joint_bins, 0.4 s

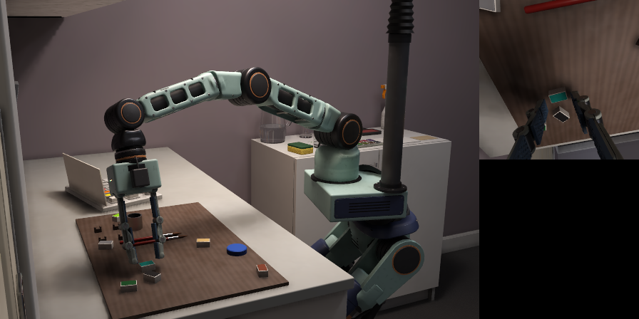R joints -27 61 12 41 10 74 99, 581 439 49, -12 32 -94, -94 -35 0, 43. Torso joints 227. Base. Camera 534 1446 482, -14 -96 -24, -99 15 -1

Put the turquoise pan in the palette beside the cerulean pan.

128 128 128 132 128 124 127 79 128 128 128 128
